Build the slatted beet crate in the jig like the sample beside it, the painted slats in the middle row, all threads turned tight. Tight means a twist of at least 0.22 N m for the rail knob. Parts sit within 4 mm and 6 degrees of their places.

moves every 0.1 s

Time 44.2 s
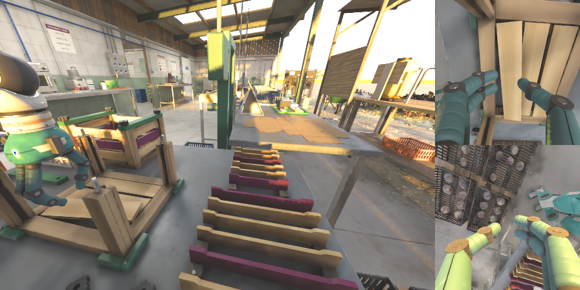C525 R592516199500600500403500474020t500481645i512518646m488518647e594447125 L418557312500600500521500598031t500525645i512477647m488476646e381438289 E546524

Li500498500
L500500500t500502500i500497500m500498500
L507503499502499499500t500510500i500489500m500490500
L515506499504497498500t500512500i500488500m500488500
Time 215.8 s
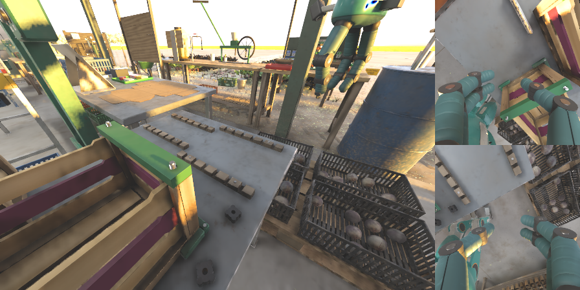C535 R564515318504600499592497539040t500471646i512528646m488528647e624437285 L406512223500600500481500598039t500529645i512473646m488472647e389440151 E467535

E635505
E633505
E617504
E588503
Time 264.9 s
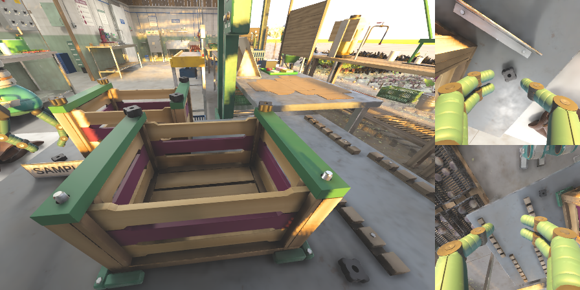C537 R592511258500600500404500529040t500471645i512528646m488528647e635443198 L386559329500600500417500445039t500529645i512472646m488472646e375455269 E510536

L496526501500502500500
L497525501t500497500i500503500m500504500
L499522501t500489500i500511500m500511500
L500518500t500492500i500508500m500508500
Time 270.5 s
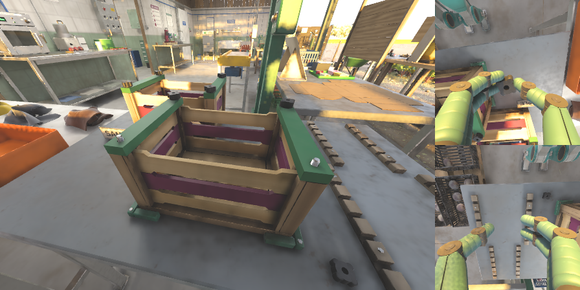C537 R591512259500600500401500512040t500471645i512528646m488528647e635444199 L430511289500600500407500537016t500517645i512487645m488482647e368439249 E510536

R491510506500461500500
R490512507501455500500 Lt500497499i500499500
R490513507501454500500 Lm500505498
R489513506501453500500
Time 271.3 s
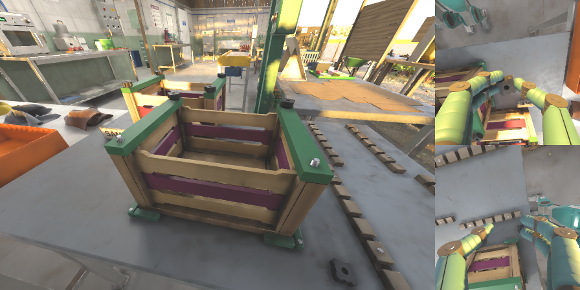C537 R582523264500600501470500404040t500471645i512528646m488528647e636455212 L430511289500600500407500537016t500517645i512486645m488482647e368439249 E510536

R489513503500453500500
R489513504501453500500
R489512504501453500500 Lt500496499
R489512503501453500500
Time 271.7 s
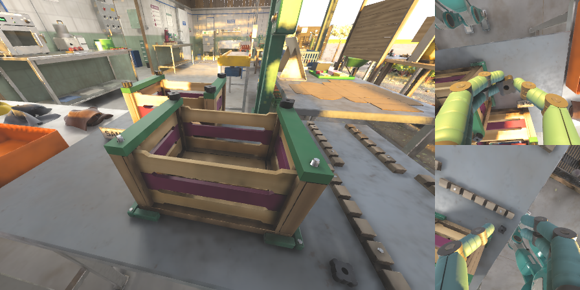C537 R578528265499600500540500408040t500471645i512528646m488528647e635462218 L430511289500600500407500537016t500517645i512487645m488482647e368439249 E510536

R489513502501452499500e497510513
R489513502501452499500e496509513
R489512502500453500500e496510512 Lt500496499m500506498
R489512502500453500500e496510512
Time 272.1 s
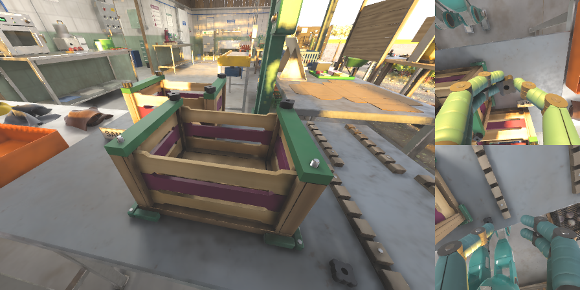C537 R573534266500600499591500458040t500471645i512528646m488528647e633467223 L430512289500600500407500537016t500517645i512487645m488482647e368439249 E510536

R489513501501453500500 Lt500497499i500499500
R489512501501453500500
R489512500501453500500 Lm500505499
R489512500501452500500 Lt500497499
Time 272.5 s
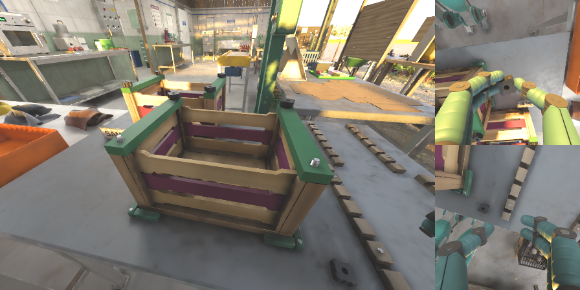C537 R568540267500600500596500528040t500471645i512528646m488528647e631471228 L430511289500600500407500537017t500517645i512486645m488481647e368439249 E510536

R489512499500452500500 Lm500506499
R488512500500453500500 Lm500506498
R488513499501453500500
R489512498501453500500e494505510 Lm500505498
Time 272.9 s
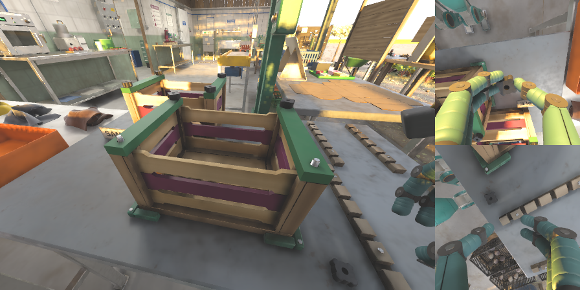C537 R563545266500600500554500584040t500471645i512528646m488528647e629476233 L430511289500600500407500537017t500518646i512486645m488482647e368439249 E510536

R489512498501453500500e494503511
R488512498500452500500
R488513497500452500500 Lm500506498
R488512497501453501500
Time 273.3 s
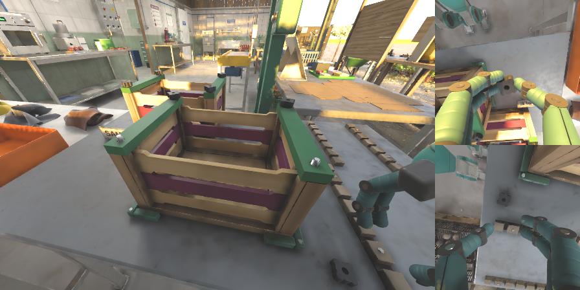C537 R558551265500600500485500599040t500471645i512528646m488528647e626478238 L430511289500600500407500537017t500518646i512486645m488482647e368439249 E510536

R489512497501453500500 Lt500496498
R490511497501458500500
R491508497500467500500 Li500501500
R495505498500479500500 Lt500494499i500502500m500508498
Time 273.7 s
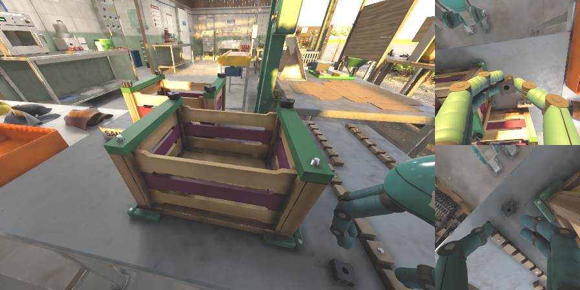C537 R554555264500600500434500575040t500471645i512528646m488528647e623480242 L430511289500600500407500537016t500517645i512486645m488482647e368439249 E510536

R498502499500491500500 Lt500492498i500503499m500509497
R500501500500498500500 Li500503499
R500500500 Lt500494498i500501500m500508498
Lt500496499i500499501m500507498
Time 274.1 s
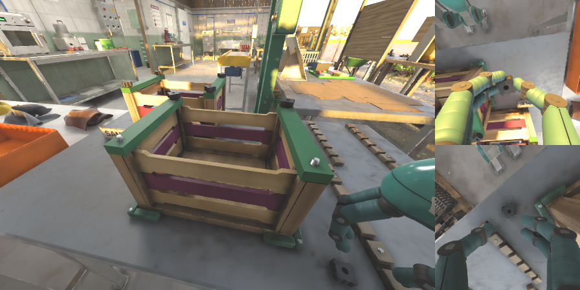C537 R553555264500600500431500572040t500471645i512528646m488528647e622480243 L430511289500600500407500537014t500516645i512489645m488481647e368439249 E510536

Lt500498499i500498501m500506498
Li500497501
R499500501 Lt500499500m500505499
hold
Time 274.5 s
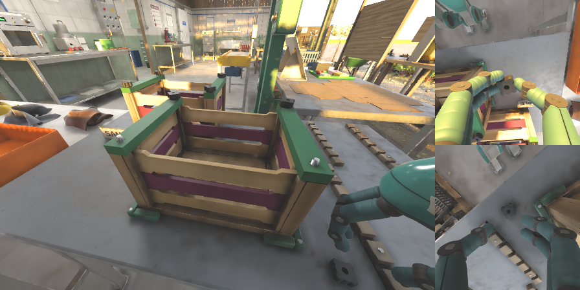C537 R553555264500600500431500573040t500471645i512528646m488528647e622480243 L430511289500600500407500537017t500518646i512486646m488482647e368439249 E510536

Lm500504499
Li500499500
Lt500498499
R500502500 Li500499500m500503499
R499511500
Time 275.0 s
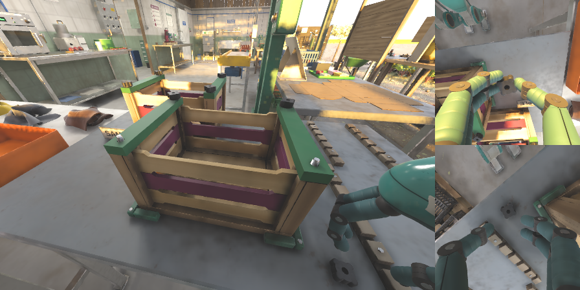C537 R553555264500600500431500573040t500471645i512528646m488528647e622481243 L430511289500600500407500537018t500518646i512485646m488482647e368439249 E510536

R498520500
R498524500
R499524500t500504500i500496500m500496500 Lt500497499m500504499
R499521500t500512500i500488500m500488500
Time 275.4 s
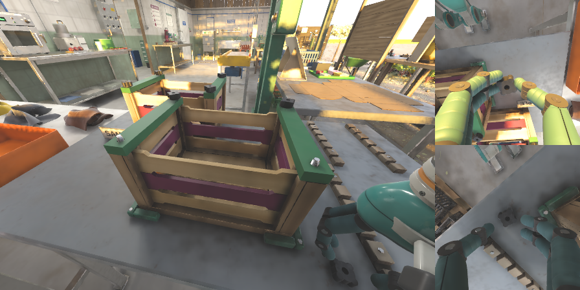C537 R553565265500600500431500573039t500471645i512527646m488527647e620487243 L430511289500600500407500537018t500518646i512485646m488482647e368439249 E510536

R499518500t500508498i500494499m500494499
R500510500t500502500i500498500m500498500 Li500501500
Rt500502500i500499500m500498500 Lt500497499
Rt500514496i500489497m500489497
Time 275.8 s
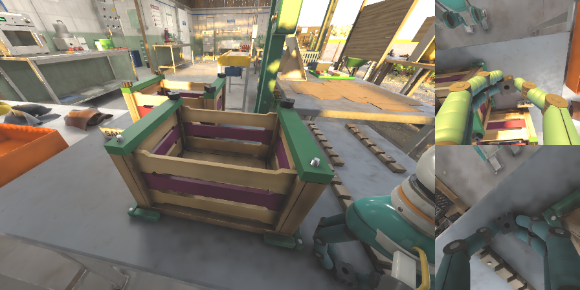C537 R552570265500600500431500573024t500479645i512521646m488520646e620489243 L430511289500600500407500537018t500518646i512485646m488482647e368439249 E510536

Rt500525489i500480493m500480493
R500501500t500526486i500478491m500479491
Rt500520490m500489496 Li500499500
R500499500t500517493i500481494m500495499 L503500501t500498499
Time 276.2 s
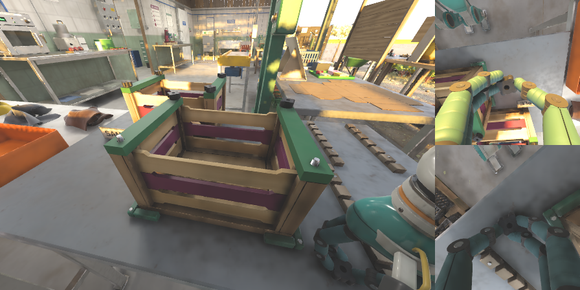C537 R553570264500600500431500573010t500486643i512519646m488507642e620489243 L430511289500600500407500537017t500518646i512486646m488482647e368439249 E510536

R500489500t500515494i500483495m500497500 L515502504
R500476500t500512496i500484495m500498500 L530504507500500499500
R501462501t500505498i500488496m500502500 L543506510501501499500t500496499i500501500m500505498
R501453500t500503499i500489497m500503501 L550507513501501498500t500494499i500502500m500506498
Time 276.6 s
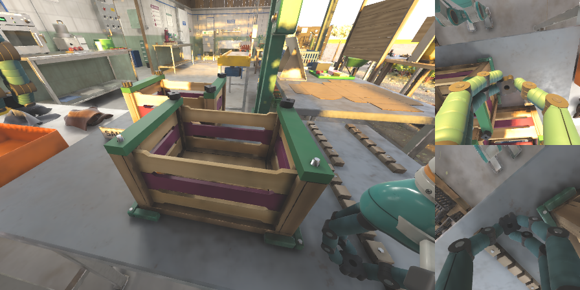C537 R553560264500600500431500573011t500486644i512520647m488509644e621484243 L442513291501600500407501537018t500518645i512485646m488482647e374440262 E510536

R501449500t500503499i500490497m500503501 L554508513t500494498i500503499m500507498
R500448500t500504499i500489497m500502501 L552509512501501498500i500502499m500506498e540505546
R500448500t500506498i500487496m500500501 L542516510t500497499i500500499
R500450502500499500500i500489497m500499500e502465501 L529521507t500498499i500499500m500505498
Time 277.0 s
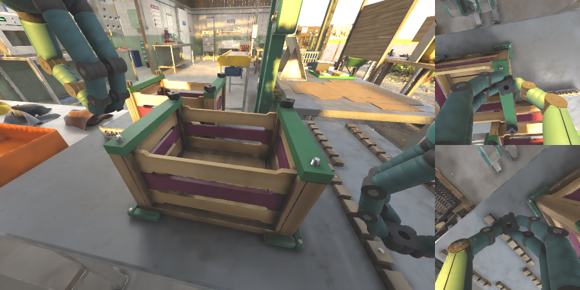C537 R552537264500600500431500573014t500484645i512519647m488511645e623470244 L464518296503600501408502539016t500517645i512487645m488481647e390443282 E510536

R500456512500496500500t500505498i500491497 L515515503i500498501m500505499
R501465523499494500500t500504499i500492498m500501500
R500480528499493501500t500502500 Lt500496499i500501500m500506498
R496492528500492501500i500493498m500502501 Li500501500
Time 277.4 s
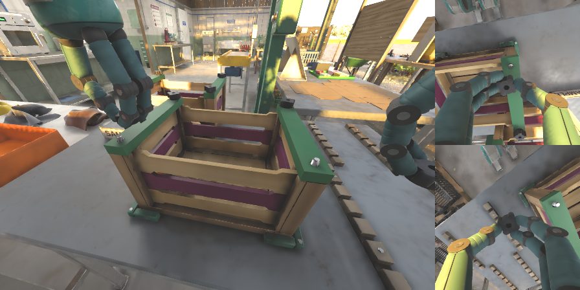C537 R553522273499600500426499567014t500484645i512519647m488511645e622460246 L468522297503600501408503539017t500518645i512486646m488482647e394446285 E510536

R484497529500489502500t500502499
R470497530500486502500t500502499i500495498m500502501 L500500500
R465497523500487501500m500502500 Lt500497499i500499500m500505499
R469498514501490501500t500501500i500496499 Lm500504499
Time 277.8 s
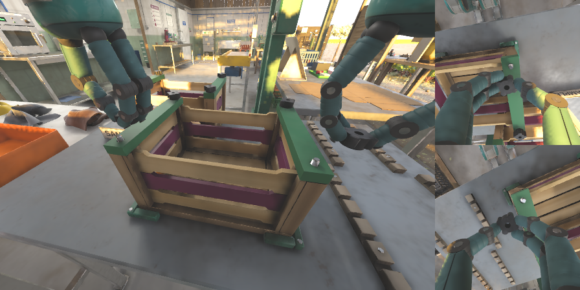C537 R542521285497600499415498552016t500482645i512518647m488513646e612462257 L468522297503600501408503539017t500518646i512486646m488482647e394446285 E510536

R482498506501495501500t500503499 Lt500498499
Rt500505499i500494499m500499500
Rt500506498i500494498
Rm500498500 Lt500496499m500505498
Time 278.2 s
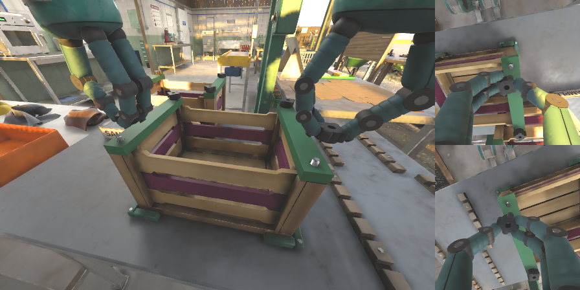C537 R538520286496600499413497548016t500483646i512518647m488514646e609463260 L468522297503600501408503539017t500518645i512486646m488482647e394446285 E510536

Rt500503499m500499500 Lt500495499i500501500m500506498
Rt500502499i500495498m500501500
Rt500501500i500495499
Ri500496499 Lt500496499
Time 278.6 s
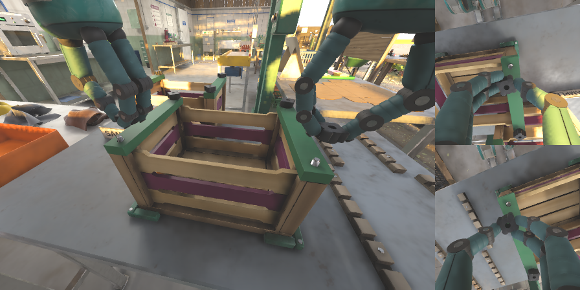C537 R538520286496600499413497549016t500482645i512518647m488513646e609463260 L468522297503600501408503539016t500517646i512486646m488482647e394446285 E510536

Rt500503499i500495499 Lt500497499i500499500m500505499
Lt500498499m500504499
Ri500496499 L499500500
hold
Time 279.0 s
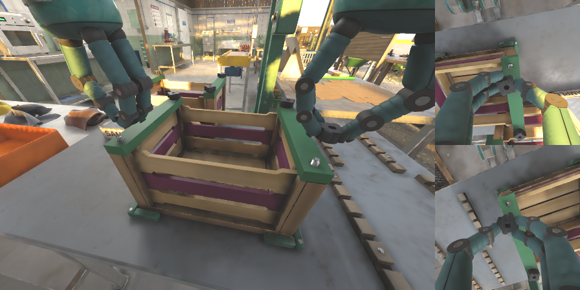C537 R538520286496600499413497549017t500482646i512518647m488514646e609463260 L468522297503600501408503539017t500518646i512486646m488481647e394446285 E510536

Li500499501
hold
Lt500497499m500505498
Li500501499
R497502496500501499500 L498501496500496501500m500504499
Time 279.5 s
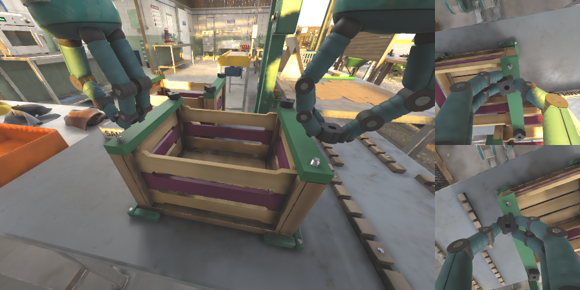C537 R538520286496600499413497549017t500482646i512518647m488514646e609463260 L467522297503600501408503538017t500518646i512485646m488482647e393446285 E510536

R492505489500503497500 L494502490499490502500t500498500
R490507487501504497500 L493504488499489502500t500497499m500505499
R492509491501504498500 L494507491499491502500t500496499m500506498
R496509495 L497508495499495501500m500505498
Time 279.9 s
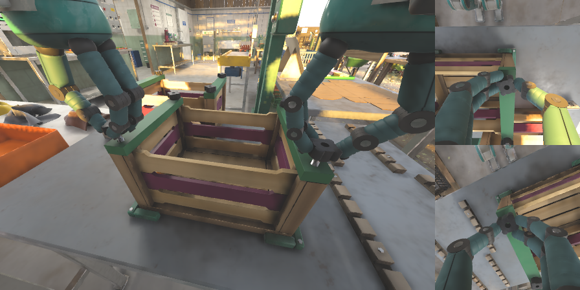C537 R534524282500600500415500553017t500482646i512518647m488514646e606464263 L465524293500600500403500524017t500518646i512486646m488482647e393446285 E510536

R499508499 L499508498t500497499
R500506501 L500506499m500504499
R500503502 L500503498
R500501502 Lm500505499
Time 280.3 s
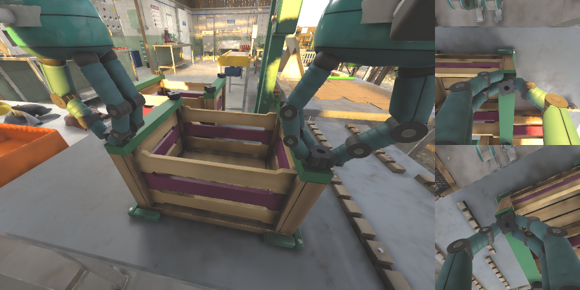C537 R534525282500600500415500553017t500482645i512518647m488514646e606466263 L465526292500600500403500524017t500518646i512486646m488482647e393447285 E510536

R499501501t500504499i500495499e498497502 L501501499t500497499
R499501500m500499500e498497502 L502501500
R499501499e499499501 L502501501
Re499500500 L501500502500500500500t500496499
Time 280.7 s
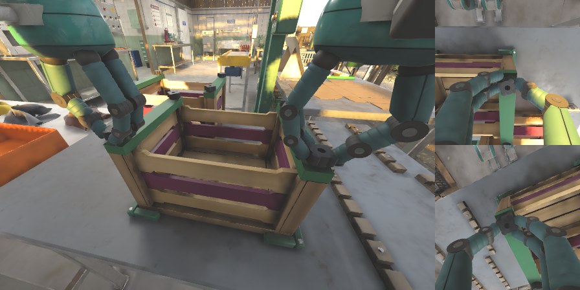C537 R534525282500600500415500553016t500482646i512517647m488513646e605464263 L465526292500600500403500524017t500519646i512486646m488483647e393447285 E510536

R500501498i500496499 L500500503t500495499
R501501498t500504499i500497499m500501500 L499501502i500501500
R502501499t500503499 L498501502
R502501500 L498501501t500497499i500500501
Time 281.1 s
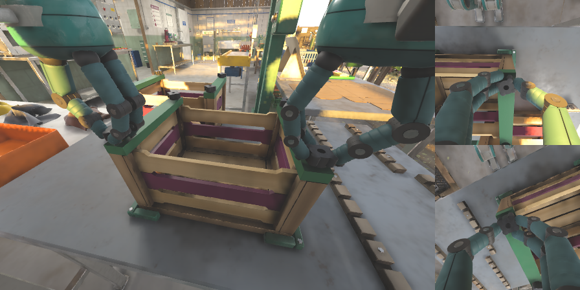C537 R534525282500600500415499553016t500483645i512519647m488514646e606465263 L465526293500600500403500524016t500517646i512486646m488481647e393447285 E510536

R502501501t500501500i500496499m500501501 L498501500t500498499
R501501502 L499501499i500499501m500505499
R500501503t500502499i500494498 L500501498t500499500i500499500m500505499
R500501502t500502499 L501501499
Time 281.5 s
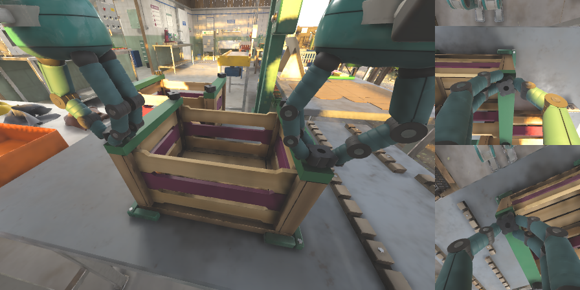C537 R534526282500600500415500553017t500482645i512518647m488515647e606465263 L465526292500600500403500524017t500517646i512485647m488481647e392447285 E510536

R500501500i500496499 L501501500t500499500m500504499
Rm500500499 L500501501i500499500
Rt500504499i500495499m500499499
Rm500498499
Rt500505498i500494498
Rt500505498m500498499
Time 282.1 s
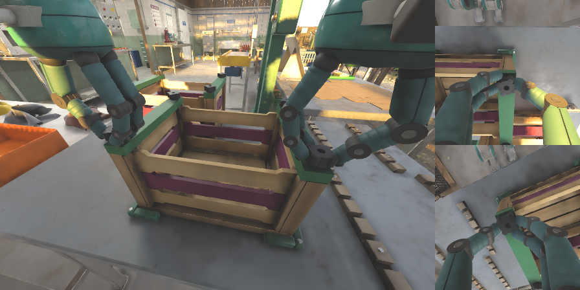C537 R534526282500600500415500553016t500483645i512518647m488513646e606465263 L465526292500600500403500524018t500518646i512484646m488481647e393447285 E510536

R500501499500512500500t500503499i500497499m500499500 L500501501500512500500t500499500m500502500
R501501498499533500500t500499500i500500501m500501500 L498501502500534500500t500500501m500500501
R501501498499548500500t500498500i500501500m500503500 L498501503500550500500t500501500i500498500m500498500e499499499
R501501497499553499500i500501500 L498501503500555501500t500502500
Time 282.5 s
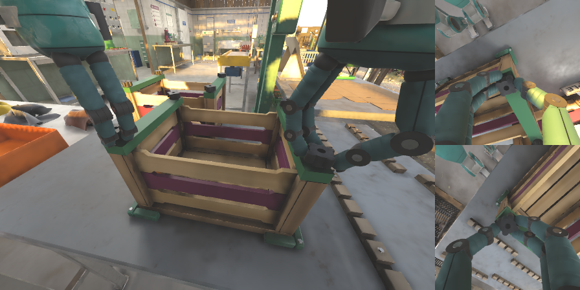C537 R534526281500600500454500589018t500481645i512519647m488514645e606465263 L464526293500600500429500571020t500519646i512484646m488480648e392447285 E510536

R501500497499554499500 L499501503500555501500
R500500497500554500500 L500500504500555500500e500500500
R499500497500553500500 L500500503500555500500e500498499
R499500497500553500500t500501500 L500500503500554500500t500500499
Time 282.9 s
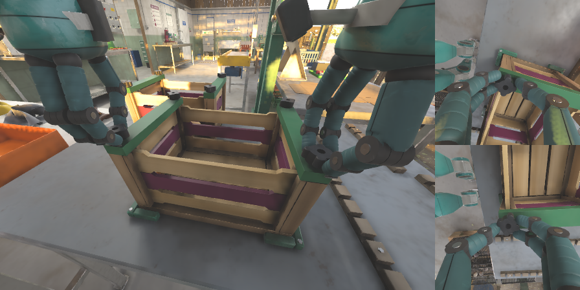C537 R534526280500600500531500595020t500480645i512520647m488515645e606466262 L464526294500600500504500600023t500520646i512482647m488479647e392448285 E510536

R498501498499553500500 L501500503500555500500
R498501498499553500500 L501501503500555500500
R497500498500554500500 L502500503501555500500e503499502
R497500499500554500500 L502500502501555500500
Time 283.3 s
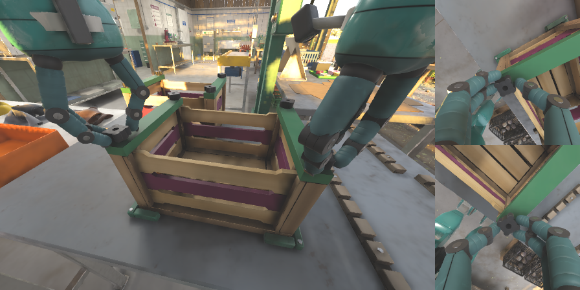C537 R533526279500600500590500543020t500481645i512521647m488515645e605468263 L465526295500600500576500565023t500520645i512482647m488478647e393448285 E510536

R497500500499553500500i500498499e498500502 L503500501500555501500
R497501500499553500500 L503500502500555501500
R497501501499554500500 L503500501501555500500
R497500501500554500500i500497499 L503500500501555499500m500502499e502499501
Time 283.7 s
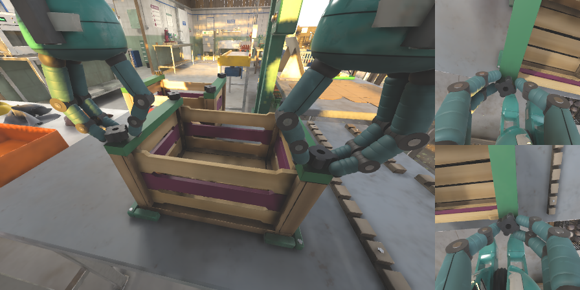C537 R532526279500600500594500465020t500481645i512521646m488515645e604468263 L466526295500600500599500488023t500520645i512482647m488478647e394449286 E510536

R497500502500553500500i500497500 L503500499500555500500
R497500502499553500500 L503500499500555500500m500502499
R498500503499553500500t500501500 L503500498500555500500
R499500503499553500500e498500500 L502500498500555500500e502499501
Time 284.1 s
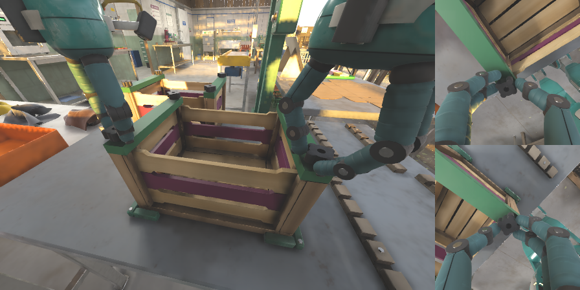C537 R531526280500600500540500408020t500481645i512521647m488515645e603470264 L467526295500600500559500419022t500520645i512482647m488479647e395449287 E510536

R499500503500554500500i500496499 L502500497500555500500m500502500
R500501503500554500500 L501500497500554500500
R500501503499553500500 L500500497500554500500
R501500503500553500500 L499500497500555500500e499498499
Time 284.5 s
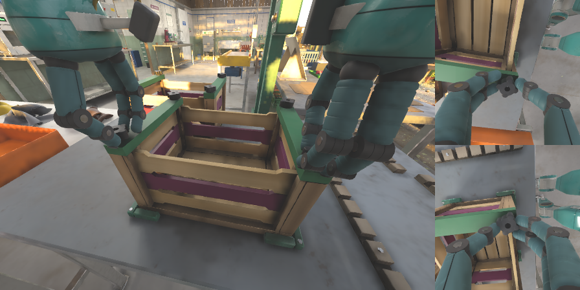C537 R531526281500600500462500408019t500481645i512520647m488515645e603471264 L467526293500600500481500402023t500520645i512482647m488479647e395450287 E510536

R502500503500553500500 L498501497500555500500
R503500503500553500500 L498500497500555500500
R503500502499554500500 L497500498500555501500t500499501
R503500502499554500500e502500498 L497501499500555501500e498498498
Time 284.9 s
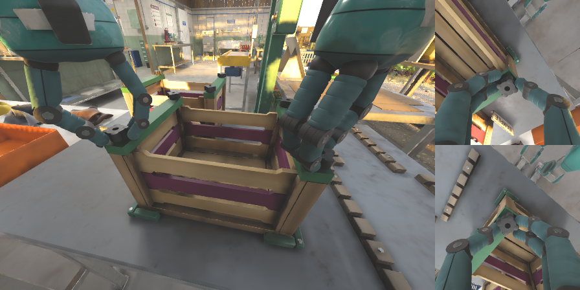C537 R533526282500600500407500464019t500481645i512520647m488515645e604472264 L466526292500600500415500448023t500520646i512482647m488479647e394450286 E510536

R503500501500541500500 L498501500500542500500
R501500500500520500500t500500499 L498500500500520500500t500499500
hold
Ri500497499 L500500501500501500500
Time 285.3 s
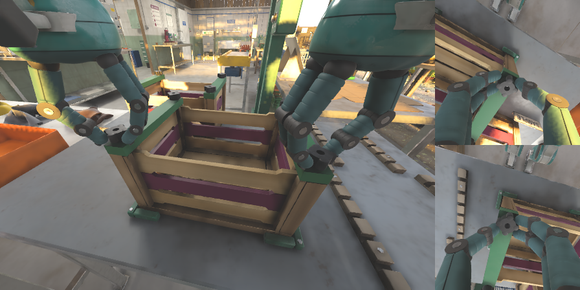C537 R533526282500600500400500491019t500481645i512519647m488515645e604472263 L466527292500600500403500474022t500520646i512482647m488479647e393449286 E510536

Lt500499499
Rt500501500
Rt500500501m500502501
Rt500500501i500499500m500501501 Lt500507499i500492500m500493499
Rt500500499i500500501m500499500 Lt500510499i500490500m500490499
R501499500t500499499i500502500m500501499 Lt500511499i500491500
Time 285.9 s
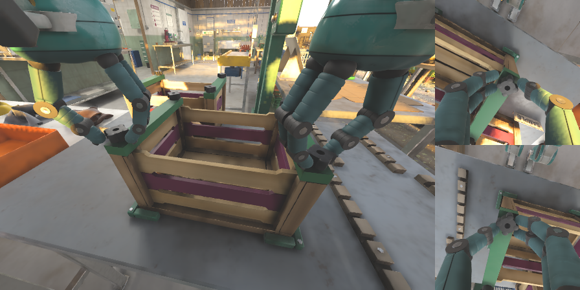C537 R533526282500600500400500490020t500480645i512520647m488516646e604472263 L466527292500600500403500474033t500526645i512477647m488475647e393449286 E510536

Rt500497499i500503499m500502499 Lt500505500m500497500
R499499500500487500500t500495500i500504499m500505500 L501499500500487500500t500500501
R498500500501464500500t500493501i500507500m500509501 L502499501500464500500
R497500499501449500500t500494501m500509501 L502500502500449500500t500498500m500501500
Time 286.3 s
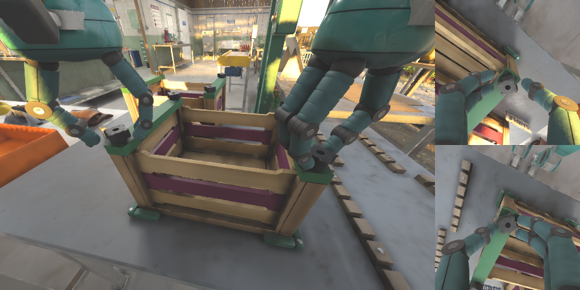C537 R533526282500600500406500466029t500476645i512524646m488520645e604472263 L466526293500600500413500451041t500530646i512472647m488471646e394449286 E510536

R497500498500444500500i500504500 L503501502500444500500e504498503
R497500498500443500500m500504501 L503500502500443499500
R498500498501443500500t500498500 L502500502500443499500
R498500497501443500500t500499500 L501500503500443500500
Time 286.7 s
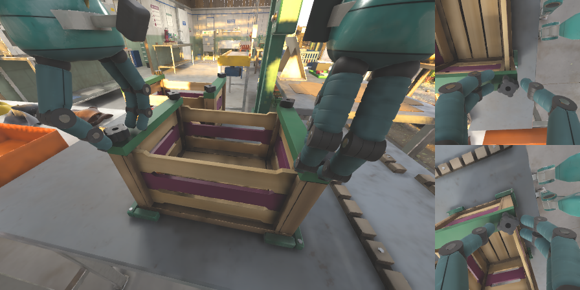C537 R532526281500600500464500407038t500472645i512528647m488527647e603471264 L467526294500600500479500402040t500529645i512472647m488472646e395449287 E510536

R499500497501443500500e499494501 L501500503500443500500e502498501
R499500497500442500500 L500500503500443499500
R500500496500442500500 L499499503500443499500
R501500496500443500500 L498500503500443500500e500498499
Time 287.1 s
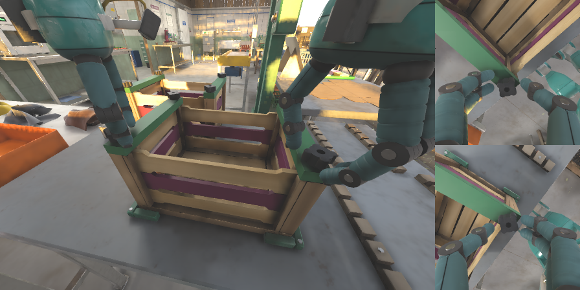C537 R531526280500600500548500412039t500471645i512528647m488527647e603469264 L467526295500600500561500421040t500529645i512472647m488472646e395449287 E510536

R502500497501443500500 L498500503500443500500
R503500498501443500500 L498500502500443500500
R503501498500443500500 L497501501500443500500
R503500499500443500500 L497500501500443499500e497497498
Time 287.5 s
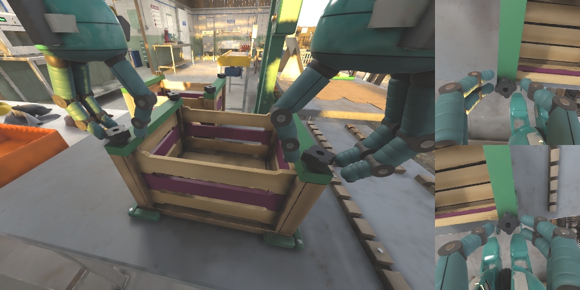C537 R532526279500600500598500479039t500471645i512528646m488527647e604469263 L466527296500600500600500494040t500529645i512472647m488472646e394449286 E510536

R503500500500443500500 L497500500500443499500
R503500500500443500500e503495498 L496500499500443500500
R503499501501443501500 L497499498500443500500
R503500502501443501500 L497500498500443500500
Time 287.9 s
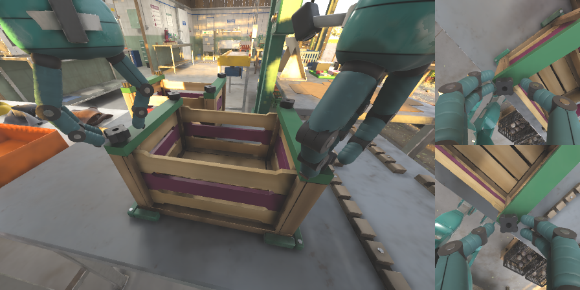C537 R533526279500600500580500560039t500471645i512528646m488527647e606467262 L465526296500600500569500572040t500529645i512472647m488472646e393448285 E510536

R503501502500442500500 L498501497499443500500e498499499
R502500503501442500500t500505500i500495500m500495500 L498500497500443499500t500495500i500505500m500508500
R501500503501443500500 L499500497500444500500m500510500
R501500502500456500500t500505500i500495500m500495500 L500500498500456500500t500495500i500505500m500501500
